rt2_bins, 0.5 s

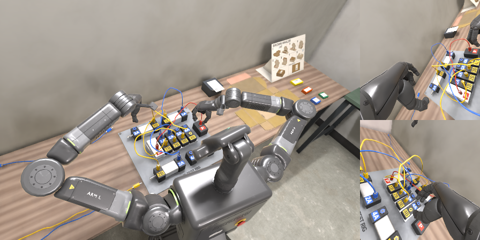R 407 -152 1038, -6 13 -99, 78 62 4, 28, tips 15 25 125, 24 68 125, 6 69 125, -10 40 66, -21 38 59. L 450 152 1152, 8 -8 -99, -90 42 -11, 44, tips 15 -7 120, 15 -87 121, 6 -43 74, -10 -40 66, -21 -39 60. Base. Camera -171 291 1863, 56 -32 -76, -39 -92 10

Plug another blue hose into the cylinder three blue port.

0 146 148 207 133 134 139 178 128 128 128 128 128 128 128 128 128 128 128 128 128 129 129 167 206 100 133 141 191 138 128 128 128 128 128 128 128 128 128 128 128 128 128 128 128 128 128 128
